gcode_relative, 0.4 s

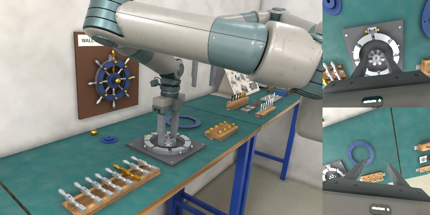R 608 -177 957, 0 0 -100, -36 -93 0, 87. L 513 166 809, 0 0 -100, 5 -100 0, 60. Base. Camera -37 809 1186, 65 -71 -29, -73 -68 4

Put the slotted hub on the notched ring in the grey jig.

T2 G91 G1 X0.1 Y0.3 Z-2.3 A0.0 B0.0 C0.0 S49.7
